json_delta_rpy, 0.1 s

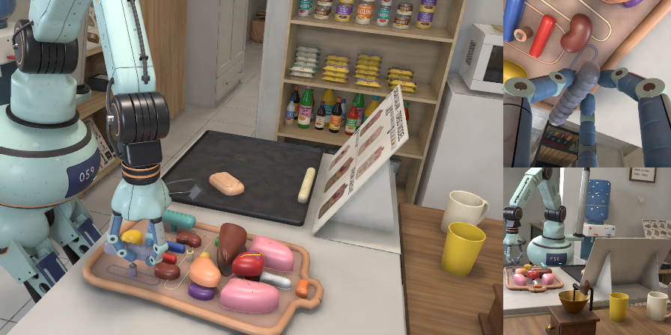R 369 -341 75, 0 1 -100, 0 -100 -1, 26, tips 0 -24 147, 18 10 146, -16 10 146. Base. Camera 677 -970 582, -18 88 -43, 97 24 8

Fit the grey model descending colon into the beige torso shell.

{"arm": {"position": {"x": 0.6, "y": 0.4, "z": -4.2}, "rotation": {"roll": 0.1, "pitch": 0.0, "yaw": -1.5}, "grip": 0.08}}
